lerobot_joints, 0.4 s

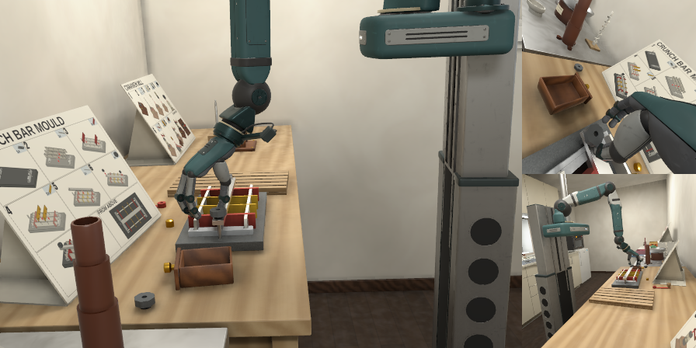R joints -34 65 113 -35 0, 453 288 80, 0 0 -100, 83 56 0, 38, tips 13 19 124, 24 71 125, 6 74 125. Torso joints 869. Base. Camera 183 1248 412, 16 -95 -26, -99 -15 -5
{"j1.pos": -34.5, "j2.pos": 64.9, "j3.pos": 113.0, "j4.pos": -34.6, "j5.pos": 0.1, "grip.pos": 40, "thumb_x.pos": 13.2, "thumb_y.pos": 19.4, "thumb_z.pos": 124.2, "index_x.pos": 24.2, "index_y.pos": 71.0, "index_z.pos": 125.1, "middle_x.pos": 5.9, "middle_y.pos": 74.5, "middle_z.pos": 125.5, "t1.pos": 868.6, "forward.pos": 0.0, "left.pos": 0.0, "turn_left.pos": 0.0}

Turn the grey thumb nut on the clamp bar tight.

{"j1.pos": -37.6, "j2.pos": 64.7, "j3.pos": 113.8, "j4.pos": -35.1, "j5.pos": 0.3, "grip.pos": 41, "thumb_x.pos": 15.5, "thumb_y.pos": 19.3, "thumb_z.pos": 124.2, "index_x.pos": 23.6, "index_y.pos": 74.0, "index_z.pos": 125.0, "middle_x.pos": 6.0, "middle_y.pos": 74.1, "middle_z.pos": 125.4, "t1.pos": 868.6, "forward.pos": 0.1, "left.pos": 0.0, "turn_left.pos": 0.0}
